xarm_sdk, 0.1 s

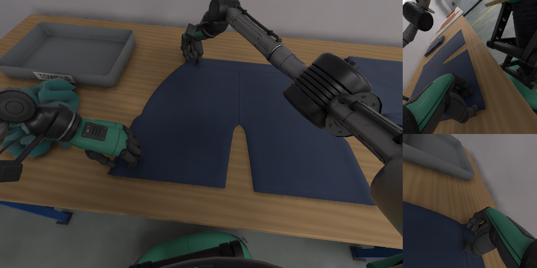R 728 -121 17, 0 0 -100, 84 54 0, 29, tips 15 25 124, 21 69 125, 4 69 125, -12 67 122, -28 69 109. L 367 120 16, 0 0 -100, 16 99 0, 29, tips 15 -26 123, 21 -70 125, 4 -70 125, -12 -69 122, -28 -71 109. Base. Head -12 48. Camera 145 -16 446, 52 -14 -84, -20 -98 3
right.set_servo_cartesian([728.2, -120.9, 16.9, 179.9, 0.2, 122.5])
right.set_gripper_position(253)
right.move_thumb(15.2, 25.3, 124.2)
right.move_index(20.7, 68.6, 125.2)
right.move_middle(4.3, 69.4, 125.2)
right.move_ring(-12.2, 66.8, 121.7)
right.move_little(-27.9, 69.1, 109.2)
left.set_servo_cartesian([366.9, 120.0, 16.0, 179.7, 0.0, 170.6])
left.set_gripper_position(256)
left.move_thumb(15.4, -26.0, 123.5)
left.move_index(20.8, -70.2, 124.7)
left.move_middle(4.3, -69.8, 124.8)
left.move_ring(-12.2, -68.6, 121.5)
left.move_little(-28.0, -70.9, 109.0)
base.move(0.0, 0.0, 0.0)
head.move(-11.9, 47.9)

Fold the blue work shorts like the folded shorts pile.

right.set_servo_cartesian([726.4, -122.6, 15.6, 180.1, 0.1, 122.5])
right.set_gripper_position(5)
right.move_thumb(17.9, 50.2, 116.1)
right.move_index(20.7, 55.5, 121.7)
right.move_middle(4.3, 62.3, 123.2)
right.move_ring(-12.2, 64.2, 121.6)
right.move_little(-27.8, 66.6, 109.1)
left.set_servo_cartesian([366.9, 118.7, 15.6, 179.6, 0.0, 170.6])
left.set_gripper_position(0)
left.move_thumb(18.9, -61.8, 108.4)
left.move_index(20.3, -51.5, 119.2)
left.move_middle(4.3, -60.2, 121.2)
left.move_ring(-12.2, -66.2, 121.5)
left.move_little(-27.5, -68.0, 109.0)
base.move(0.2, 0.1, 0.0)
head.move(-11.9, 48.0)
